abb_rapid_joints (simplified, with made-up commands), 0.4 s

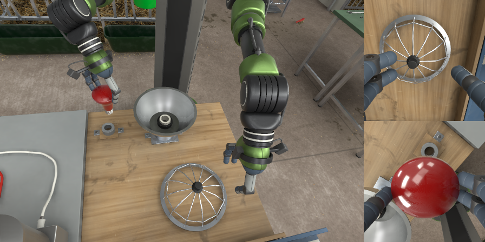R joints -11 19 81 33 -78 123, 605 -56 207, 0 0 -100, -37 -93 0, 73, tips 0 -45 145, 12 45 147, -12 45 146. L joints 13 41 46 -8 -48 -167, 749 384 213, 0 -1 -100, 92 38 0, 63, tips 0 41 145, 12 -40 147, -12 -40 147. Torso joints 827. Base. Camera 1019 250 715, -61 -7 -79, -26 96 12
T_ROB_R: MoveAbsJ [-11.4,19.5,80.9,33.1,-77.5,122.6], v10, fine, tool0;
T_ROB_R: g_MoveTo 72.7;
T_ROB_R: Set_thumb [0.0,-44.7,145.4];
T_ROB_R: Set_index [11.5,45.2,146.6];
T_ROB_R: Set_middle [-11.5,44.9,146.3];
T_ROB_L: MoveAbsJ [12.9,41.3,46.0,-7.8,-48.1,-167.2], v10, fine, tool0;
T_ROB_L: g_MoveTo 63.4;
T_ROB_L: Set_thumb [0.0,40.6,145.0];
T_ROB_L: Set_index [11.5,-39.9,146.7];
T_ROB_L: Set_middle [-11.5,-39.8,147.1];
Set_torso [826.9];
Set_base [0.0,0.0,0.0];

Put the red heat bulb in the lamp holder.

T_ROB_R: MoveAbsJ [-19.5,27.9,77.4,40.9,-101.0,100.4], v300, fine, tool0;
T_ROB_R: g_MoveTo 58.3;
T_ROB_R: Set_thumb [0.0,-35.5,144.7];
T_ROB_R: Set_index [11.5,37.5,145.8];
T_ROB_R: Set_middle [-11.5,37.3,145.8];
T_ROB_L: MoveAbsJ [12.8,41.2,46.3,-7.8,-48.1,-167.2], v10, fine, tool0;
T_ROB_L: g_MoveTo 64.0;
T_ROB_L: Set_thumb [0.0,40.9,145.1];
T_ROB_L: Set_index [11.5,-40.4,146.7];
T_ROB_L: Set_middle [-11.5,-40.4,147.2];
Set_base [-0.1,0.1,0.0];
